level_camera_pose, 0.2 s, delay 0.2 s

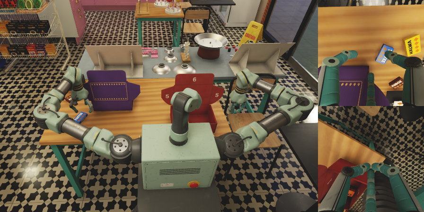R 448 851 898, 0 100 0, 5 0 -100, 4, tips 0 -10 147, 9 5 146, -8 5 147. L -436 857 919, 1 100 0, -85 0 -53, 73, tips 0 45 146, 39 -22 147, -39 -22 147. Base. Camera 985, 1 67 74, 100 -1 0
R612713475500600500505500400004t500500500i500500500m500500500 L391714480501600500415500447073t500500500i500500500m500500500 B500500500

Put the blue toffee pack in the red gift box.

L374717482500600500461500408074
